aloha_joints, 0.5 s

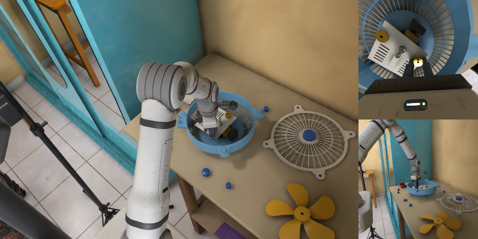R joints -24 38 107 0 35 70, 534 209 58, 0 0 -100, -72 -70 0, 22. Torso joints 521. Camera 20 -334 1095, 36 51 -78, 68 -72 -16
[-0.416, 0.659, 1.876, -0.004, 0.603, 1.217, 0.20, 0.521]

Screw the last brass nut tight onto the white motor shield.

[-0.414, 0.659, 1.878, 0.005, 0.597, 2.277, 0.00, 0.521]
